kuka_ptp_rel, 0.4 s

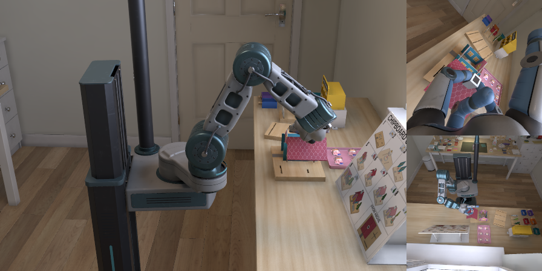R joints 60 -50 19 120 -64 25 34, 483 83 180, 9 81 -57, 99 -11 0, 17, tips 0 -20 158, 126 0 136, 0 16 158, 24 0 98. Torso joints 543. Base. Camera 108 -1387 856, 2 91 -42, 100 -3 -2

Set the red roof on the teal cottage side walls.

PTP_REL {A1 -9.45, A2 -2.79, A3 -5.96, A4 -1.00, A5 4.48, A6 -4.27, A7 10.82}
GRIP(2.7)
